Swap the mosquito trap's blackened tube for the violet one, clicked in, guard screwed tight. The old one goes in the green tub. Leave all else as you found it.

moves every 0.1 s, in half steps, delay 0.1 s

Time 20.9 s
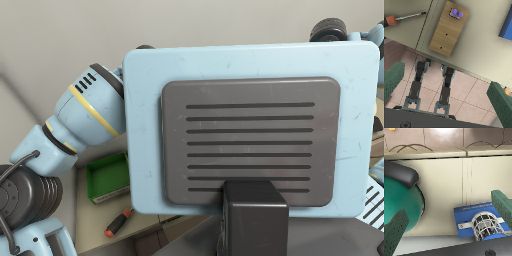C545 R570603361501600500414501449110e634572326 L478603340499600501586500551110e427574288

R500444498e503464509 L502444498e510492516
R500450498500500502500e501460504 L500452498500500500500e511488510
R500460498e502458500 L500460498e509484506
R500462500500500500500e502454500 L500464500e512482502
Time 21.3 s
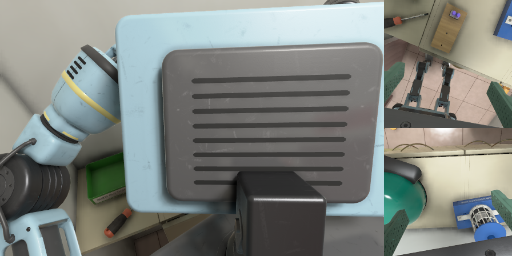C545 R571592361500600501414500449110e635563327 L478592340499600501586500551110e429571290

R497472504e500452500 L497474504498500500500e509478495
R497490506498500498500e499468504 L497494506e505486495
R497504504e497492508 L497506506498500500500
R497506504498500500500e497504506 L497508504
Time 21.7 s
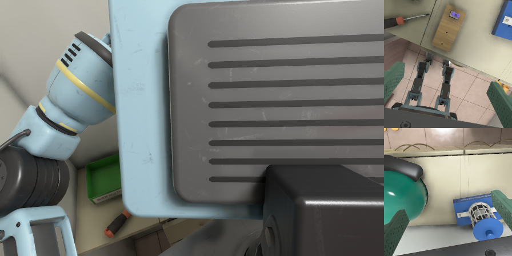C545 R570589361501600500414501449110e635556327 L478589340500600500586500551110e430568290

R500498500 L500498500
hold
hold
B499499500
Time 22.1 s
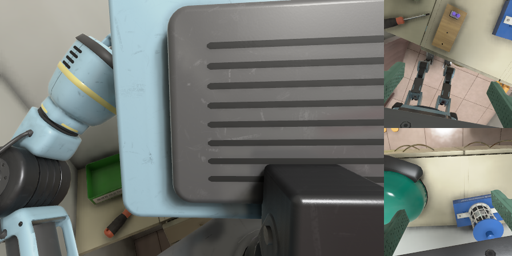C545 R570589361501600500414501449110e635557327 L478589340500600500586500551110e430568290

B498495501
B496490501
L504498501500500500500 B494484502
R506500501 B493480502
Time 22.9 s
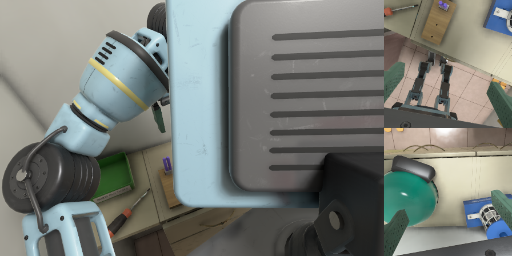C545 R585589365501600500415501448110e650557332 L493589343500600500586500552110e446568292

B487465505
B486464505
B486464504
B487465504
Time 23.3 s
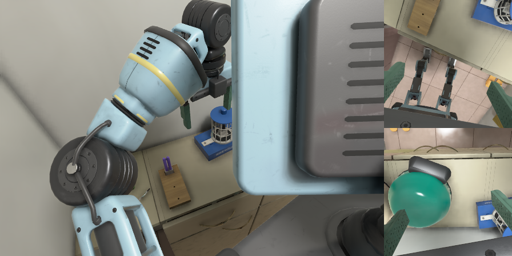C545 R601589369501600500415501447110e666557337 L509589345500600500585500553110e462568294

B487465504
B487467504
B488469504
B490473504
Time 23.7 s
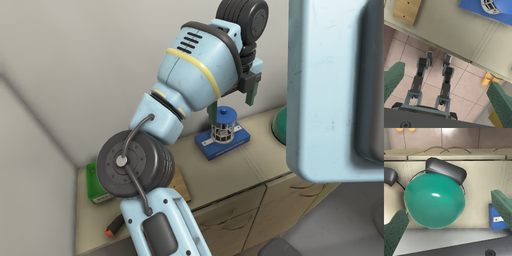C545 R615589373501600500416501446110e680557341 L523589348500600500584500554110e477568296

B492477503
B493481502
B494485502
B496490501
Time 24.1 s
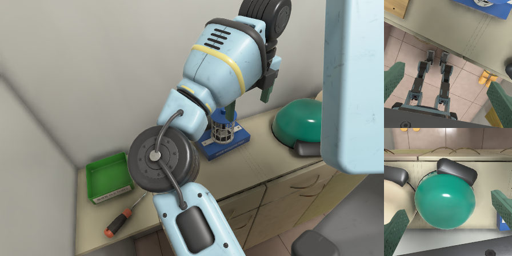C545 R623589375501600500416501445110e688557344 L532589350500600500584500555110e486568297

B498495501
hold
hold
hold
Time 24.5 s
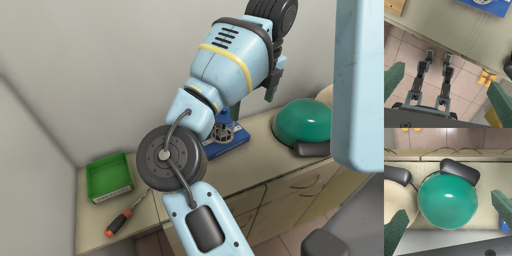C545 R623589375501600500417501445110e690557345 L532589350500600500584500555110e487568297

hold
R500502500500500502460 L502500500500500500460
R492512497499500508460 L498502500500500500460
R481526493499500516460 L492504499500496500460e491492490
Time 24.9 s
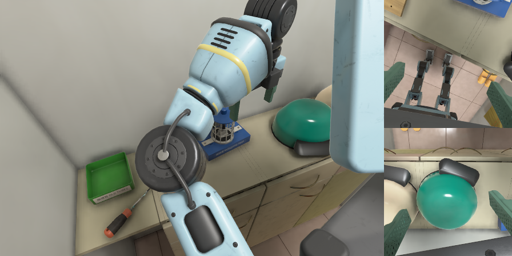C545 R623590375498600499417498445090e690558345 L532589350500600500584500555110e487568297

R467546490497500530460 L474516496498482500500e474486475
R458560487495500542470 L451530490496468497460e454482460
R452566484494500546500 L430548484495456495460e440488449
R450564483496502546500 L416552482494448497460e437486439
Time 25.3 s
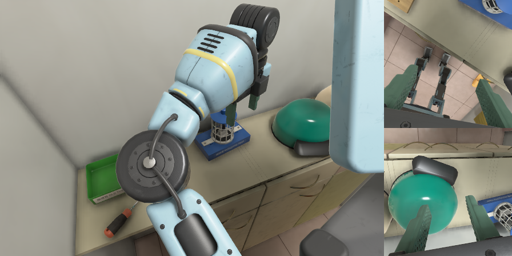C545 R614603372471596496421474445046e697578349 L523596348502600498569501572064e478565289

R448564483496500548500 L410556479494444497500e441500443
R448566483494500548500e492686511 L410560479492442497500e445522452
R452564486494500546500e480680488 L412558481492442499500
R454562484494500546500e471674465 L412558481492444499500
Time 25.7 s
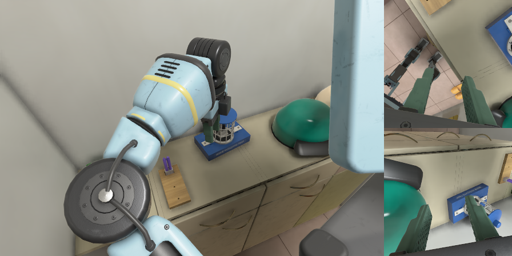C545 R603617369439579493435445447046e696618350 L503609343505600494532504595039e466568278

R454558484496502546500e467660444 L412556481492446499500
R458558485497502544500 L410560479490446500500
R467544490496500534500 L413558477489448502500
R479530494496500522500 L415558476491450503500
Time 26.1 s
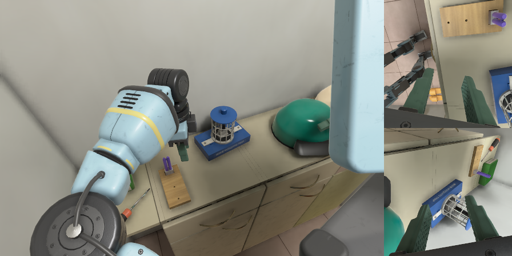C545 R594628365419558491454427449046e690643340 L486620339509599490496510599039e459573272

R488516496498500510500 L415560474492452501500
R496506497499500504500 L416560470492454501500
L416558470491456503500
L416560468489458502500e483524471
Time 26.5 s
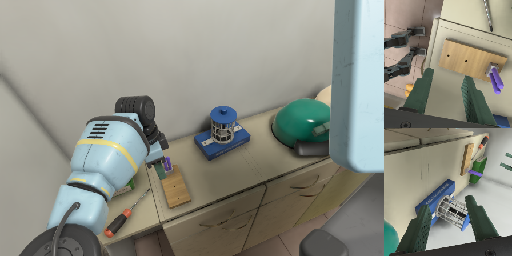C545 R592631365414551490460423450046e687651334 L465635332512598487457517589039e452582262

L416560468489460502500e486522475
L418560468491460505500e487524480
L422564471491462505500
L430566472491466505500
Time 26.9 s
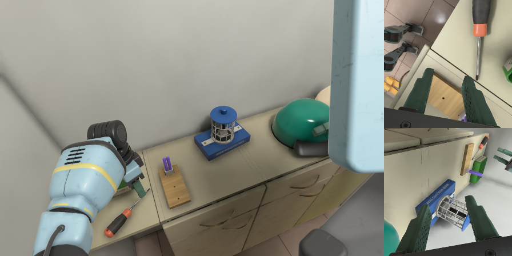C545 R592631365415551490460423450046e687651334 L447649325515598484432522570039e449588257

L443568478493472503500
L456568483495478503500
L469546489498486502500
L481518493498492502500
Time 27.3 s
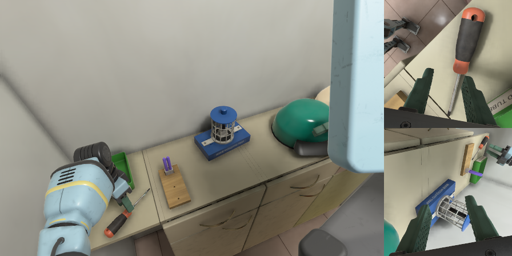C545 R592631365415551490460423450046e687651334 L436662321516597482420524556039e448595257

L492502497500496502500
hold
hold
hold
L499510504
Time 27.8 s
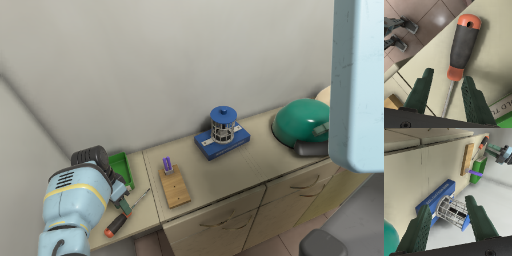C545 R592631365415551490460423450046e687651334 L435663320516597483419523554039e448595257

L499520506
L499528504
L499532504
L500532502
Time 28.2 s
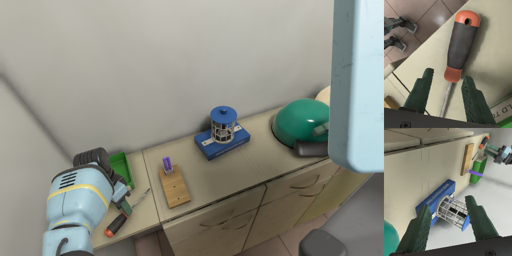C545 R592631365415551490460423450046e687651334 L435666321516597483419523554039e449597258

L500528502
L500520500
L500512500
hold
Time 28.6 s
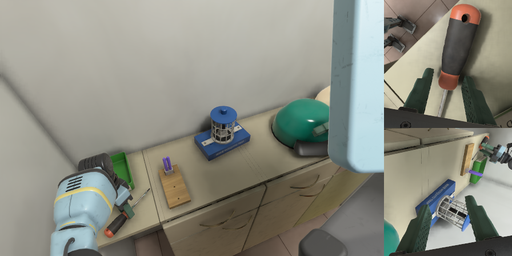C545 R592631365415551490460423450046e687651334 L435673322516597483419523554039e449600259

hold
L500500500500500500462
hold
hold
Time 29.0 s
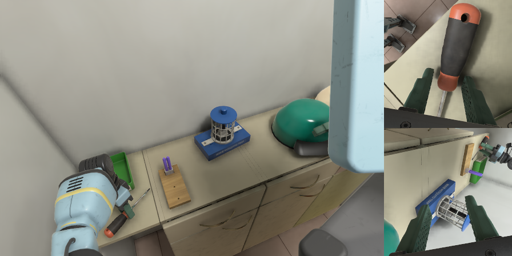C545 R592631365415551490460423450046e687651334 L435673322516597483419523554026e449601259

hold
hold
hold
R484494499491504494500 L498486502
R465488500481508491500 L497472506
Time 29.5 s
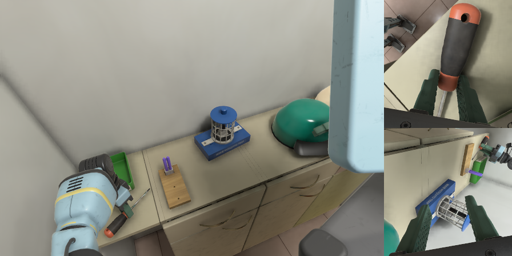C545 R591631365415552490458423453046e687650336 L435672322516597482419523554025e449600259

R455484503474510487500 L496460510500502498500
R449484502468512483500 L498456510501506496500
R447482501468514483500 L498452510503508496500
R449482502468516483500e458460570 L504458511505514493500
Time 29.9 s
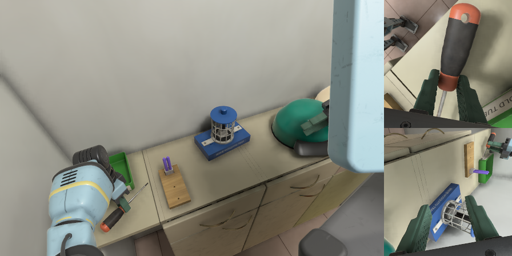C545 R580627365421560486445421474046e685636353 L434663324517597483422524557025e450597260

R449480502468518483500e436482566 L514466513508522487500
R449482502471518481500e427488563 L520472514511530486500
R447482501471518481500 L522474514513534484500
R437476504465522478500 L532468517520546479500
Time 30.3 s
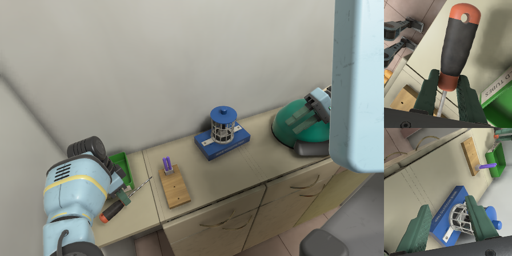C545 R568623365429568482431427500046e669632366 L438656327524596486439526575025e450595261

R425472502460528471500 L543468521527560474500
R416470502459532467500 L549466524533568471500e500498498
R410466503458536462500 L550464527539570470500
R408464503458540460500 L552460527543570473500
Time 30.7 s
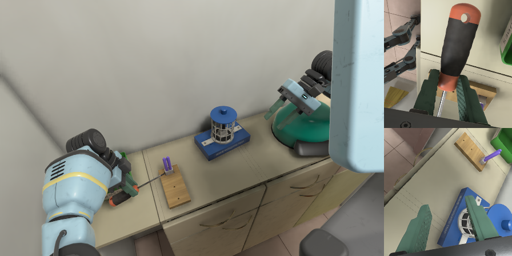C545 R553618366440576476421448532046e649628376 L447650331537593493480515597025e450595261

R408464503462542461500 L555460525547572473500
R408466503464542460500 L554460527551570476500
R408466503467544458500e394410501 L552460527555568477500
R410466503470544459500e406398490 L550460527556564479500
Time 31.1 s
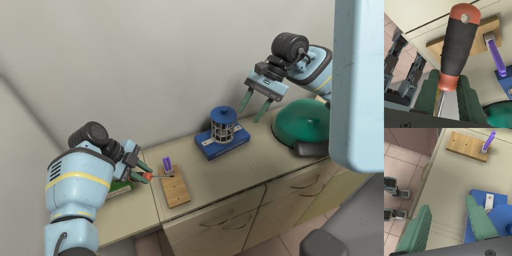C545 R530609366460586469429493570046e614608381 L460640338555584503538472588025e450598261

R414466506474544459500e406398478 L553460525558562481500
R424472505480538464500e410418467 L553460525562560484500e500510502
R440478504486530473500 L550462527565556487500
R463484502492520485500 L552458529569554487500
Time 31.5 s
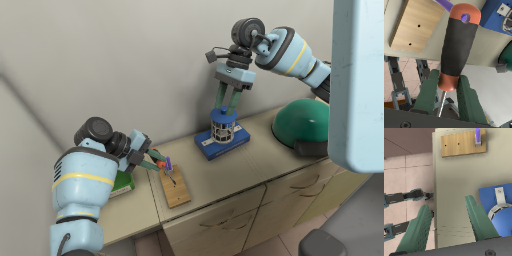C545 R515603367475590465452519585046e598593376 L470632343566574511561438548025e450600262

R486494502497510493500 L556464528571552490500
R496498501e498488498 L562470527574550492500
R500498502500500502500 L564476527576548493500
L568486528578544495500
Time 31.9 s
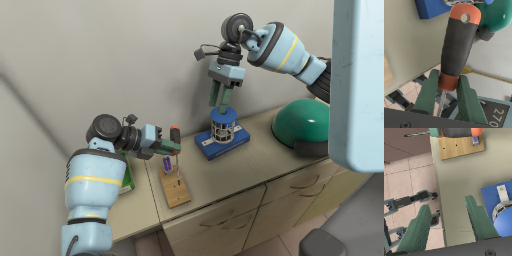C545 R512601367477591465459523588046e592587372 L485624350579558521562426474025e451608263

R500502500 L572494528580540497500e511546506
L575500527580536497500e513548506
L575504525577532499500e517552509
L561506520563522500500e517546509
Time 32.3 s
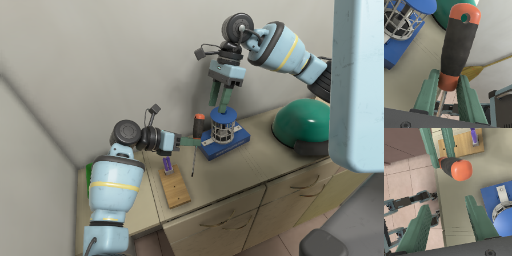C545 R512602367477591465459524588046e592587372 L501624356586542528546457422025e454619265

L542502515542514501500
L521500508524508500500
hold
hold
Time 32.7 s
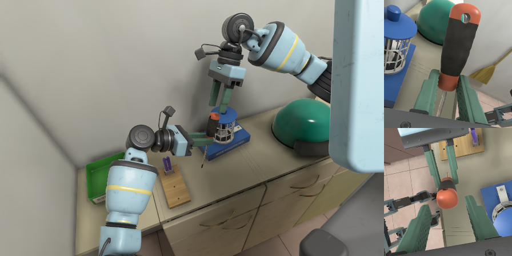C545 R512602367477591465459523588046e592587372 L507624358588536531540476412025e456624266

R498502498
R497514493
R494528487500500498500
R489542482 L500500500
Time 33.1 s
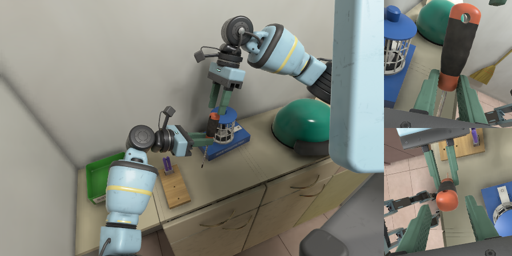C545 R511605366477591465459524588046e592589372 L507624358588536530540476412025e456623266

R485550479
R485552479
R487548480
R490536484
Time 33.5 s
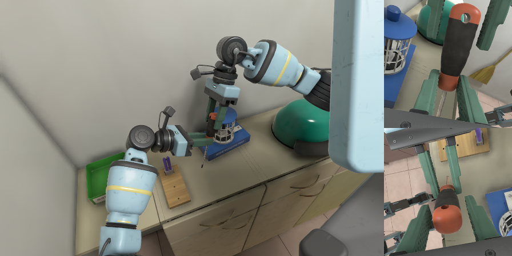C545 R508616361477591465459524588046e592596373 L507624358588536530540476412025e456623266

R495522491
R496510497
hold
hold
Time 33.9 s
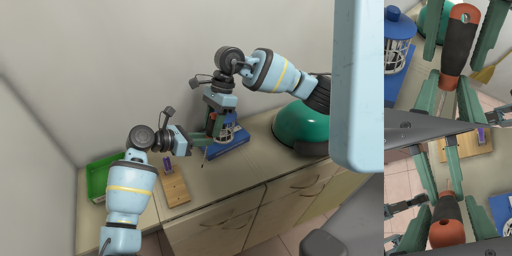C545 R507619360477591465459524588046e591598373 L507624358588536530540476412025e456623266

R502498498500500500460
R502498498500500500460
R500500500500500500460
hold
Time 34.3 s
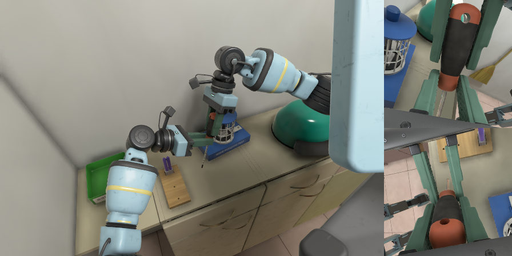C545 R507619360477591465459524588031e592598373 L507624358588536530540475412025e456623266

L500500500500500500519
hold
hold
hold
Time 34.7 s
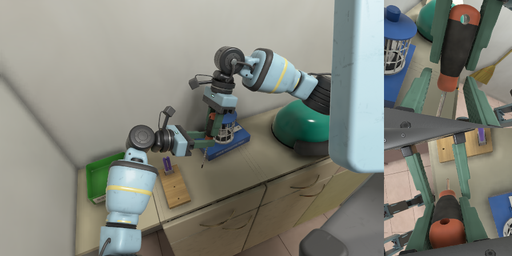C545 R507619360477591465459524588031e591598373 L507624358588536530540476412044e456623266

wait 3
L492496497
L483494493
L469488491
R500498500500502500500 L461486491
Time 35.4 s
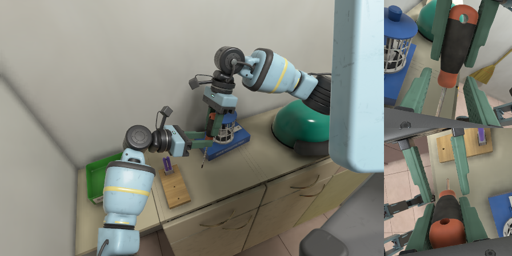C545 R507619360477591465459524588031e591598373 L504623357588536530540475412044e456623265

R499498504499508496500 L458490495
R499500508497520491500 L464496498
R500502514495546481500 L478498500
R499502520493570470500
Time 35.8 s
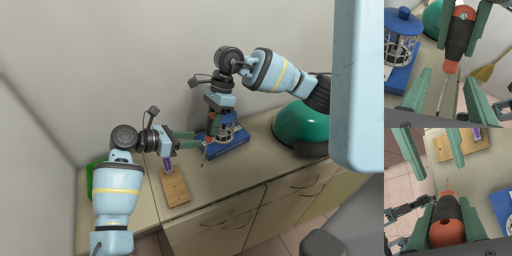C545 R507619362478592468478527594031e591596372 L496621356588536530540475412044e455621265

R498500524493584466500
R498500526493590466500
R498500526493592468500
R498502526495594471500
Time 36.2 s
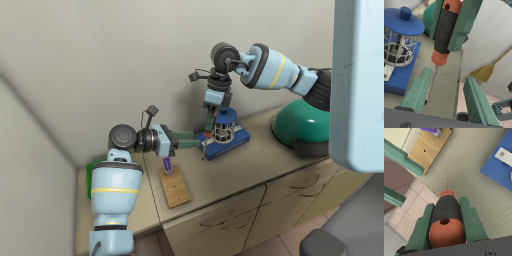C545 R506620367483596477547528583031e589592371 L496621356588536530540476412044e455621265

R498500526496596473500
R498500526498596475500
R497500528499596480500
R497502528501598482500
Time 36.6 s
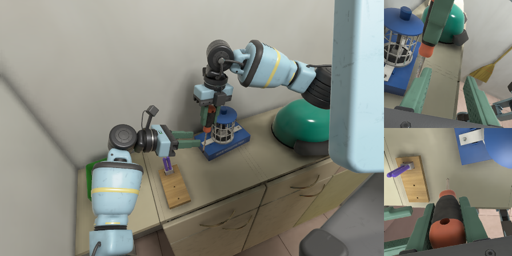C545 R506620373488598488595515528031e586588369 L496621356588536530540475412044e455621265

R497502528501598484500
R498500526502598486500
R498500526504598488500
R498500526506596491500
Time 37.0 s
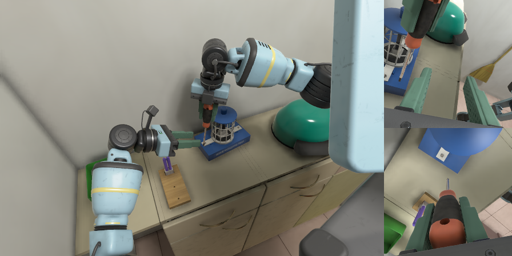C545 R505620378492600498593507464031e584585366 L496621356588536530540475412044e455621265

R498508524505590495500
R498518522505580497500
R499530518504566499500
R498534512504552499500
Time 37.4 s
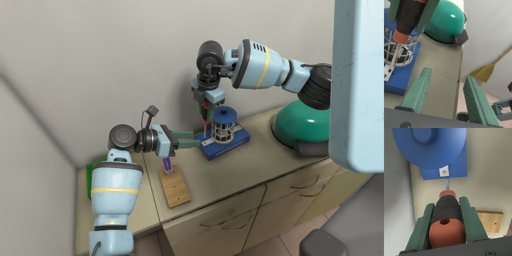C545 R505624384497600507548508413031e580585364 L496621356588536530540475412044e455621265

R499520508504534499500
R499502506504520501500
hold
R502498500500502500500
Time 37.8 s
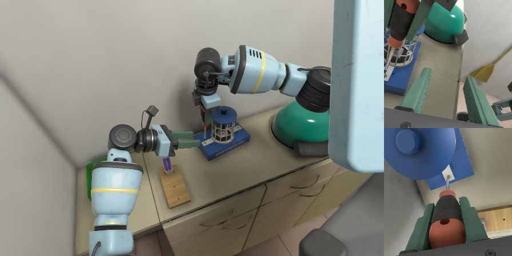C545 R505626385498599510532510406031e580586364 L496621356588536530540476412044e455621265

hold
hold
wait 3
R498498500
hold
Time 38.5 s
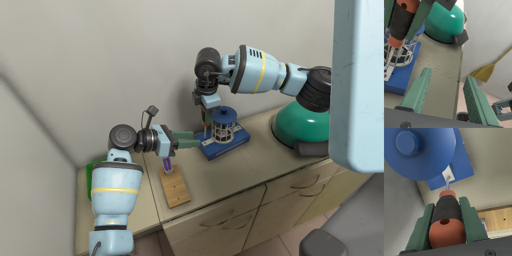C545 R505626385498599510532510406031e580586363 L496621356588536530540475412044e455621265

hold
hold
R502504498
R502510498
